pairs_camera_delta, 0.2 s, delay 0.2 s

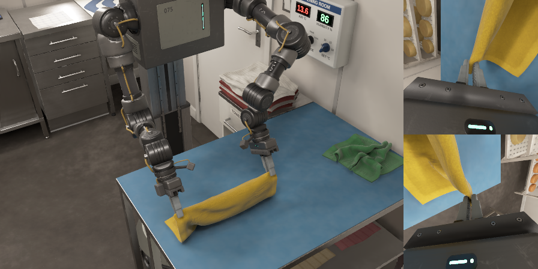R -74 253 1384, 29 95 14, 41 0 -91, 6. L 245 133 1529, 30 95 13, -42 0 91, 10. Base. Camera 1959, -4 -81 -58

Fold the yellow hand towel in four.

R: position x=+15 y=+36 z=-2 rotation rx=-0.1 ry=+0.0 rz=+0.0 grip=+1 | L: position x=+15 y=+36 z=-2 rotation rx=-0.1 ry=+0.0 rz=+0.1 grip=-5 | base forward=+0 left=+0 turn_left=+0.0
